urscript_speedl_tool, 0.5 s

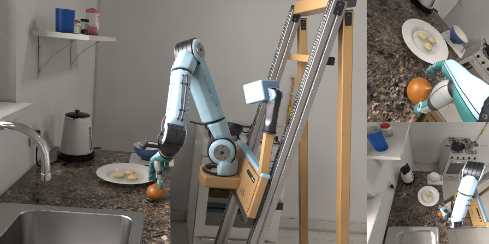R -57 527 1379, 1 100 -3, -38 3 93, 82, tips 15 -1 125, 23 96 126, 6 96 125, -10 40 66, -21 39 59. Camera 600, 2 20 98, 100 -9 0

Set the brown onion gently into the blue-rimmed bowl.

speedl(in_tool([0.000, 0.000, 0.045, 0.00, 0.00, 0.00]), a=5)
rq_move(71)
set_thumb([0.000, 0.013, -0.002])
set_index([0.000, -0.020, 0.001])
set_middle([0.000, -0.023, 0.000])
set_ring([0.000, 0.000, 0.000])
set_little([0.000, 0.000, 0.000])
